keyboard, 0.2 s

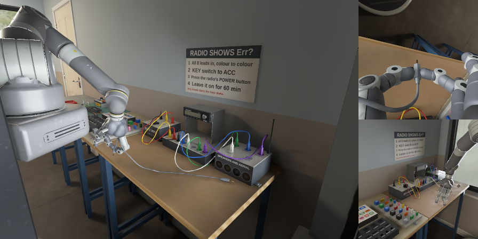R -304 413 843, -18 96 19, -84 -25 49, 8, tips 0 -18 157, 30 95 176, 0 13 160, -30 95 176. Base. Camera 1323, 0 29 96, 100 -1 0

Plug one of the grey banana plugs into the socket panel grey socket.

> d32 r38 w3 i2 q2 l2 x8
